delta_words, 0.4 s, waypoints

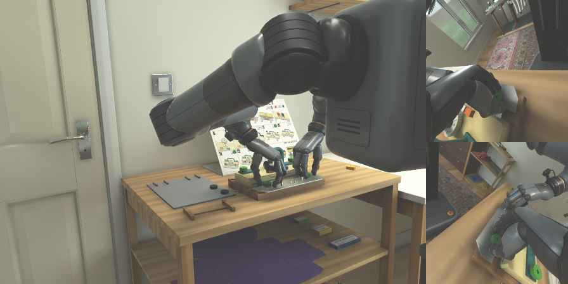R 305 309 1053, 0 100 0, -84 0 -55, 29, tips 17 24 123, 26 70 125, 6 70 124, -13 40 66. L 154 309 972, -1 100 0, -96 -1 27, 29, tips 17 -24 124, 26 -70 125, 6 -69 124, -13 -40 67. Base. Camera 356, -1 18 98, 100 4 0

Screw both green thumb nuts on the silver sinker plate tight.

R left 1 up 1 near 1 ccw 8 close 2t500502500i500498500m500498500r500500500 L near 1 ccw 7 tipright 1 close 2t500497500i500502500m500502500r500500500
